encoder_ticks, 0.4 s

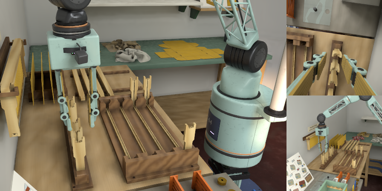R joints -28 35 88 1 58 112, 753 384 217, -2 0 -100, 99 10 -2, 47. Torso joints 57. Base. Camera 743 1097 621, -21 -88 -42, -98 21 4
1732,2442,3054,2055,2709,3318,47,57,0,0,2048

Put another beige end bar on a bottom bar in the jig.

1733,2450,3059,2049,2682,3321,47,57,0,0,2048
